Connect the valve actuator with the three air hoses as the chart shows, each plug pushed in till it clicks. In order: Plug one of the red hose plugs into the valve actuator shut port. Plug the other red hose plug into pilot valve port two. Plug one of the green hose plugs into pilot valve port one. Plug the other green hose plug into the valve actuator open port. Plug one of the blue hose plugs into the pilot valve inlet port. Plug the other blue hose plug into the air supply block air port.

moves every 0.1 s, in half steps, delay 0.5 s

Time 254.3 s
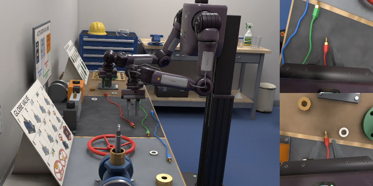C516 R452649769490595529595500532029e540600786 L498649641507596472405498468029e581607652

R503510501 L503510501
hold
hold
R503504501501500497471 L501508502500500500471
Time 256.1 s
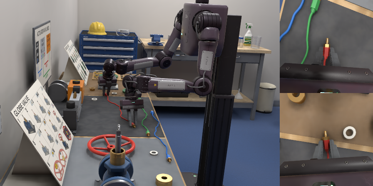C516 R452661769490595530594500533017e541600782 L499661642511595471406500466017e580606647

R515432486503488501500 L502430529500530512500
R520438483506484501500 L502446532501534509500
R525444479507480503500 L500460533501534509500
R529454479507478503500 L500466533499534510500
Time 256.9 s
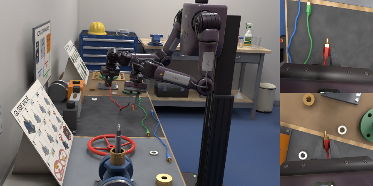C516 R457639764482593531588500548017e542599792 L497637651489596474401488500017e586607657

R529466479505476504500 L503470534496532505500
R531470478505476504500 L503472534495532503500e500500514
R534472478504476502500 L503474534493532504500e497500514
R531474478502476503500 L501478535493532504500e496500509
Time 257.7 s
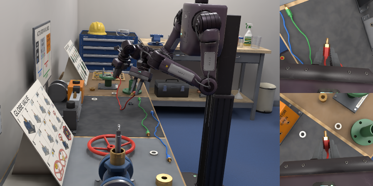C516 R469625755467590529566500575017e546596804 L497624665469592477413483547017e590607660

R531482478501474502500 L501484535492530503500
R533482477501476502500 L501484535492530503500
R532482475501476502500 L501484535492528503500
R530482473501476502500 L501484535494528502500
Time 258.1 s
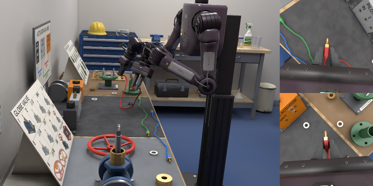C516 R476621750461589523551500586017e548596807 L497621673463591481427484567017e589607661

R532484475501476502500 L501484535494528502500
R532484475499476503500 L503484534492528503500
R530482476499476503500 L503484534492528503500
R528484477501478502500 L502484532494528502500
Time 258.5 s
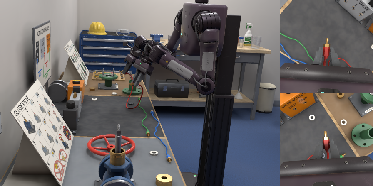C516 R482617745456588516534500594017e551595809 L497617681457589484444488582017e587607662

R526486481501482502500 L500484531494526502500e493500526
R517490486501486502500 L500488522494518502500
R511494491500490500500 L501492513496512500500
R507496493 L502496506
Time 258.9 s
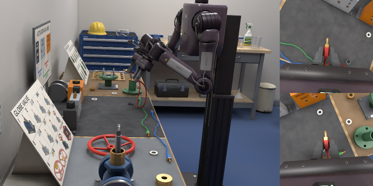C516 R489613739452587508516500599017e554595811 L497614689453587489463492593017e586607664

hold
hold
hold
R486500500 L487500499
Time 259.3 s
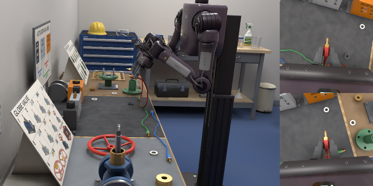C516 R492611736451587502504500600017e555595811 L496611694451587492478497598017e585607668

R467500497500498500500 L467500497499502498500
R442500492499496498500 L444502493
R423502490501496497500 L425502491500504496500
R413502489501496497500 L413500489500504496500e423490499
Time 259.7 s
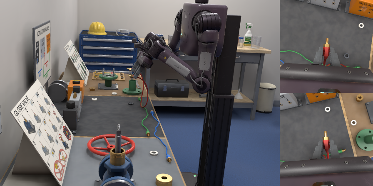C516 R493611736451587502504500600017e555595811 L496611694451587492478496598017e585607668

R408500490499496498500 L408500490498504497500e417486484
R407502488499496498500 L407504488498504497500e415480483
R408508490501494497500 L410510489501504497500e417474482
R412520492501494494500 L414522491500504496500e420470471
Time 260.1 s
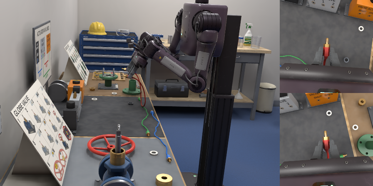C516 R480612735452588501502500600017e555600801 L484612693453588493480498598017e575606671

R418536491500494493500 L421536491498506494500e425468460
R432556491500494493500 L434556493500506493500
R449572495501494490500 L451574493501506490500
R465582497501494490500 L468584494502506489500
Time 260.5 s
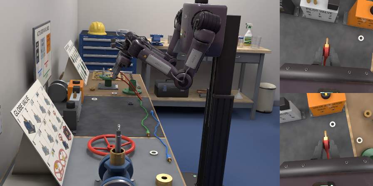C516 R459613733455589499498500600017e548603784 L463614691456590493483499599017e556602668

R475588497501496490500 L478588495502506489500
R478586500502496492500 L481588496502504492500
R478578500501498494500 L481582496501502494500
R483560499 L484562494
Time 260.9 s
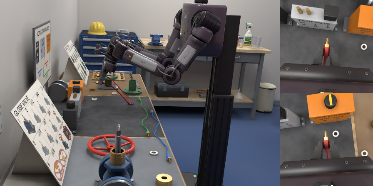C516 R443628731463593497493500600017e542602771 L447628690464593495488501599017e543596659

R488540500 L491540496
R496518500 L497520499
hold
hold
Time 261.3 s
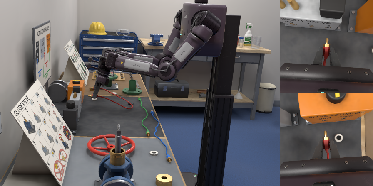C516 R438645730469595497491500600017e539600766 L442645689469595497490500600017e537591653

hold
hold
hold
R501498502
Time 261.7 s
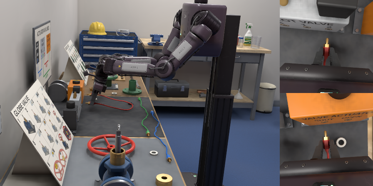C516 R436650730469595497491500600017e538599765 L440651689469595497490500600017e535590653

L504496502
hold
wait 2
R488496500499498498500 L487498499
R478496500 L475496497
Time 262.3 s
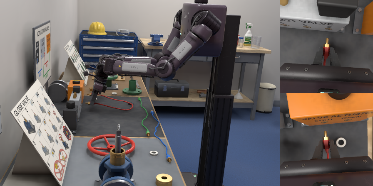C516 R436650730469595497491500600017e538599765 L440651689469595497490500600017e535590653

R480496498 L476496499
R485498498 L486498500
R487498499 L490496499500502500500
R489496498 L489496498
R494498499 L492496498
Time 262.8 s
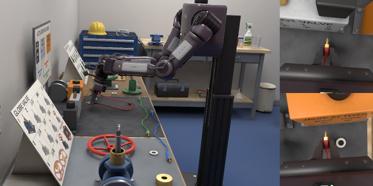C516 R434650730469595497490500600017e536598764 L438650689469595497490500600017e533588654

L500498500
hold
hold
R493496500 L493498500
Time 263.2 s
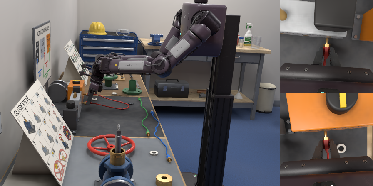C516 R430650730470595497490500600017e533596762 L434650689469595497491500600017e530585655

R486496500 L485498498
R478498500 L480498498
R476498499 L477498498
R476498499 L477498498
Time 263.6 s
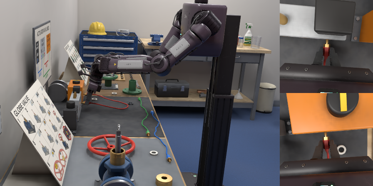C516 R430650730470595497490500600017e532596762 L434650688469595497491500600017e530585655

R473498498 L475498497
hold
hold
R491498501 L491498501
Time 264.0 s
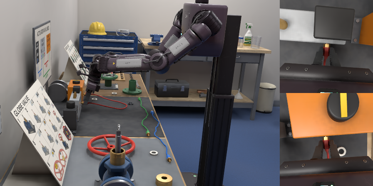C516 R428650730471596497490500600017e529593761 L432650688471596497491501600017e527582657

R498498501 L498498501
R506496501 L506498501
R508496502 L510498501
R508496502
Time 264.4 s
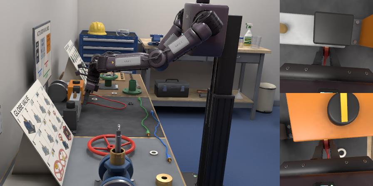C516 R427650730471596497490500600017e527592760 L430650688471596497491501600017e525580658

R508496502 L508498502500500500500
hold
hold
R503496501500500500515 L503498501500500500515
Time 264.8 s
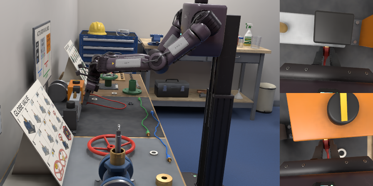C516 R427650730470595497490500600017e530594761 L430650688469595497491500600017e528583656

R498496501 L500498500
R500494500 L500496500
R504494502 L503494501
R506498501 L506494501
hold
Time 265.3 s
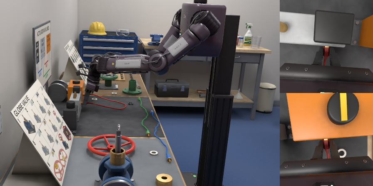C516 R427650730469595497490500600017e530594762 L430650688469595497491500600017e528583656

hold
hold
hold
hold
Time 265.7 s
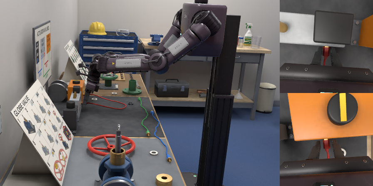C516 R427649730469595497490500600032e530594761 L431650688469595497491500600032e528583657

R513482501 L513482501
R527464504500502500500 L526464500500498500500e508508490
R546448509500512500500 L550448492500488500500
R564440511502522499500 L566442481500478500500
R571448514502530499500 L576452466500470500500
R570466517500536500497 L576466456499464498497
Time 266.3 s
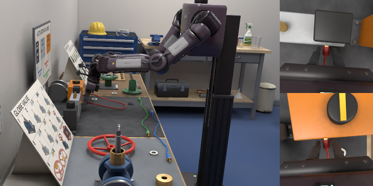C516 R427649730470595497490500600032e531595762 L431650688470595497491500600032e528584656

R567488519500538500500 L574486448499462498500
R564502518500538500500 L569500444499462498500
R562510520502538499500 L568510440499462498500
R562510520502538499500 L568512440500462500500
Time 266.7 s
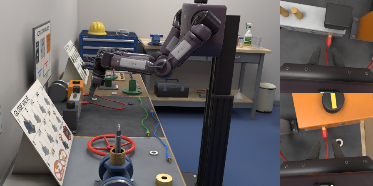C516 R438638732469595501502500600032e538600768 L442638685469595494479500598032e539593654

R562512520499536498500 L568512440500462500500
R561512518499536498500 L568510440499464498500
R561510518500538500500 L567510441499464498500
R561510521500538500500 L567512441500462500500
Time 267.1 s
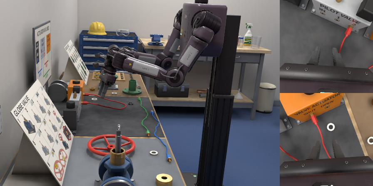C516 R454636736471595510533500594029e543602779 L459636672473595484450500586029e553601655

R561512521500536500500 L567512441500462500500
R561512518500536500500 L567510441500464500500e552506495
R561510518500536500500 L567510441500464500500
R560510519499534503500 L567512441499464498500
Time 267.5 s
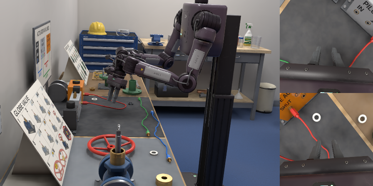C516 R465638740474595517555500583029e545601789 L472639660478595478430500572029e568605652

R560510519498534504500 L567512441499464498500
R562510520497534507500 L568510443500462500500
R562510520495534508500 L568510443500462500500
R561512521495534508500 L567510441500464500500
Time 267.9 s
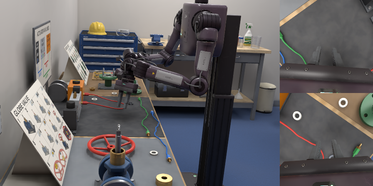C516 R479641744479595523577501564029e546599798 L487641647485595473413499549029e581607650

R558512517494532506500 L563510443500466500500
R555510515496530505500 L561510447499466498500
R544508513497526502500 L547508458499474498500
R530504509497518499500 L532504472500482500500
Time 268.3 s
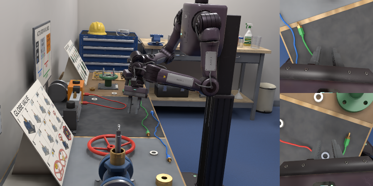C516 R492644748482595526590506542029e549595807 L501644634493595470402500522029e593606649

R516502506 L517502486
R507500503500502500500
hold
R500498500
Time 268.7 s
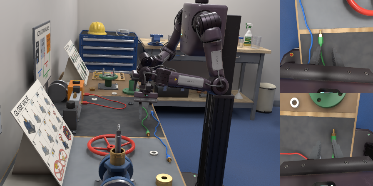C516 R504646752484595527598511519029e551593813 L515646622501595470400500497029e601604651

hold
hold
R501504502502498496500 L502506499
R499512503504498491500 L500518496
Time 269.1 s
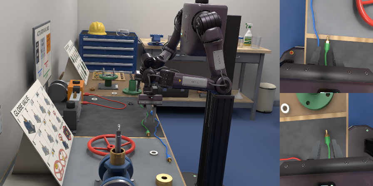C516 R507647753486595527599511513029e552592814 L518647620503595470400500491029e603604651

R499524503504496488500 L498532494497500499500
R498532504505494485500 L497540492
R499538503504496491500 L500540493500502500500
R501542502 L502536499
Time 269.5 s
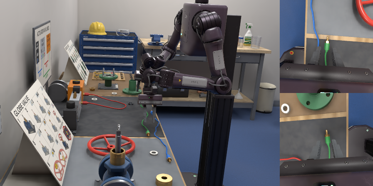C516 R507647753486595527599511513029e552593814 L518647620503595470400500491029e603604650

R501538502500500500500 L503528501
R503530501500500500500 L503520501
R501518502 L501512502
R500508500 L499506503
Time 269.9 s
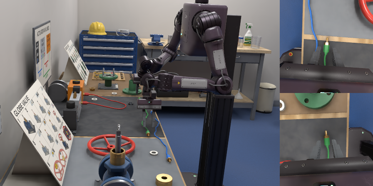C516 R506654753495595530599500517029e554596808 L517656618503595469400501492029e603603644

L501502502
hold
R500504500500500500471 L501502502500500500471
hold
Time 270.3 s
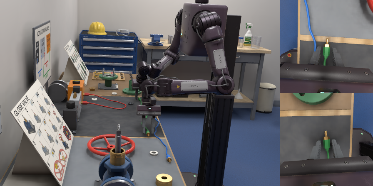C516 R506661754495595531599500517029e557599805 L517660618503595469400500492029e604602641

hold
hold
hold
hold
hold
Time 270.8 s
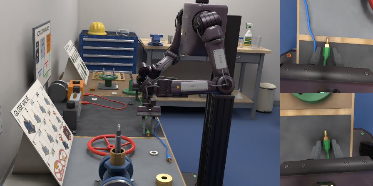C516 R506661754495595531599500517028e557599805 L517661618503595469400500492021e603602640

hold
hold
hold
R504488500498498501500 L499486503500502500500
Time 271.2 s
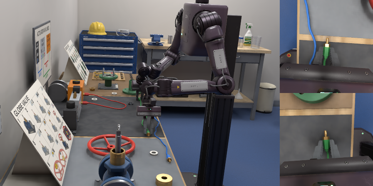C516 R506661753495595531599500517017e557599805 L517661618503595469400500492017e604602641

R504470495498496504500 L500466507500504500500
R502444492498492508500 L500436514498508501500e497508535
R502426492498486511500 L499420524496512500500e491510541
R498422494500476514500 L493422538494522499500e492508529
R493428497504470514500 L488434548493530500500e495504510
R488442500506468510500 L486448552491532501500
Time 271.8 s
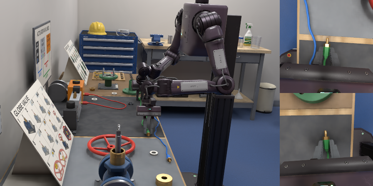C516 R506658753493595530598502518017e556598807 L517657618502595469400500494017e604602643

R488454503507468507500 L485460550491532501500
R486460504509470506500 L485464550492534503500
R486464504509470504500 L486464552492534503500
R488466503509470504500 L487466554495532503500
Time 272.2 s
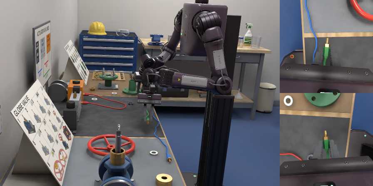C516 R505644751481594528594510532017e548590816 L515643625498594466400500507017e603604649

R488468503511472502500 L486470552495534503500
R488470503510472501500 L484472553495534503500e485504502
R488472500509472499500 L485474555497534502500
R490476499510474496500 L486478556498534501500
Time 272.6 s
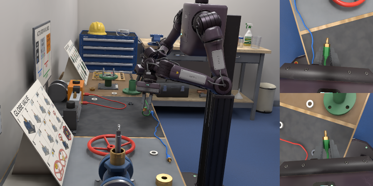C516 R502634752469591527583512554017e545585820 L512634636487591461405500532017e602603645

R489478498510474496500 L487480554498534501500
R491480496508472497500 L487480554499534503500
R489480498506472498500 L485482555499534503500
R489478498504472500500 L485482555499534503500
